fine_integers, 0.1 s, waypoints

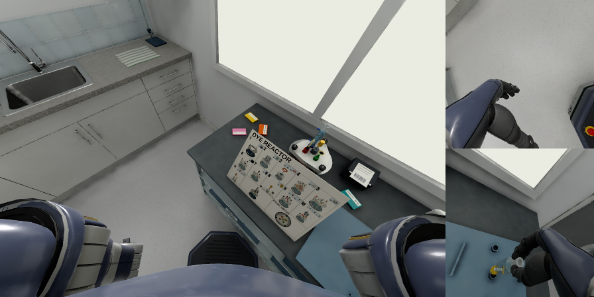R -45 -720 989, 0 0 -100, 42 -91 0, 10, tips 15 32 124, 24 55 125, 7 59 125, -10 41 56, -21 41 51. L 28 467 595, -38 -44 -81, -38 -73 57, 96, tips 15 12 123, 21 -106 124, 4 -106 125, -13 -107 122, -28 -104 102. Base. Camera 101 1 1570, 57 2 -82, 4 -100 0
-4466,-71957,98861,-30656,-6811,-35,984,1524,3204,12412,2395,5463,12484,652,5913,12544,-967,4141,5621,-2150,4107,5096,2823,46659,59476,24703,-6655,-3593,9600,1506,1201,12308,2110,-10567,12423,400,-10621,12530,-1254,-10689,12155,-2815,-10438,10221,0,0,0

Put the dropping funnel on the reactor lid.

-357,-72084,99692,-30643,-6977,-15,0,1626,4622,11948,2256,4935,12273,610,5069,12147,-959,4151,5601,-2104,4089,5104,2878,46733,59425,24651,-6587,-3616,9600,1505,1198,12309,2110,-10566,12424,400,-10619,12530,-1254,-10691,12154,-2814,-10437,10222,0,-13,-8
